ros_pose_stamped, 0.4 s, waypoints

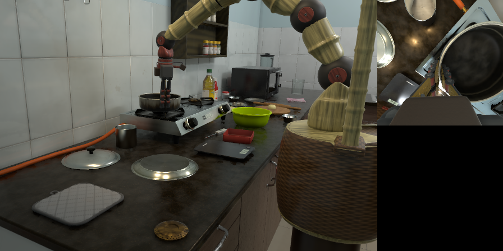R 730 -13 173, 4 -5 -100, 70 -71 7, 4. Base. Camera 7 1172 425, 44 -87 -25, -89 -46 2
pose: {position: {x: 0.7301, y: -0.0129, z: 0.1729}, orientation: {x: 0.925, y: 0.379, z: 0.011, w: 0.031}}
gripper: {position: 0.0037}
base: {forward: 0.0000, left: 0.0000, turn_left: 0.000}

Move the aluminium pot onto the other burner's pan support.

pose: {position: {x: 0.7306, y: -0.0147, z: 0.1898}, orientation: {x: 0.925, y: 0.379, z: 0.012, w: 0.031}}
gripper: {position: 0.0000}
base: {forward: 0.0001, left: 0.0000, turn_left: 0.000}
